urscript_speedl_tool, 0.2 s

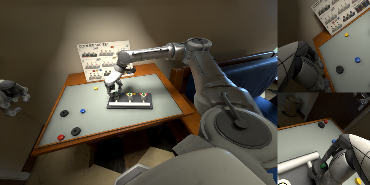R -148 418 419, 1 100 0, -81 1 -58, 21, tips 14 25 134, 16 76 135, 6 47 74, -10 43 65. L -437 283 215, 0 100 0, 24 0 -97, 15, tips 16 -28 122, 18 -73 123, 7 -47 80, -11 -44 71. Base. Camera 508, 0 70 71, 100 0 0

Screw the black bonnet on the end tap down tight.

speedl(in_tool([-0.004, -0.001, 0.003, 0.01, 0.02, 1.73]), a=5) # right
rq_move(240) # right
set_thumb([0.000, 0.000, 0.000]) # right
set_index([0.000, 0.000, 0.000]) # right
set_middle([0.003, 0.000, -0.014]) # right
set_ring([0.000, 0.005, -0.010]) # right
speedl(in_tool([0.002, 0.000, -0.001, 0.00, 0.00, 0.00]), a=5) # left
rq_move(217) # left
set_thumb([0.000, 0.000, 0.000]) # left
set_index([0.000, 0.000, 0.000]) # left
set_middle([0.000, 0.000, 0.000]) # left
set_ring([0.000, 0.000, 0.000]) # left
set_base([0.000, 0.000, 0.00])
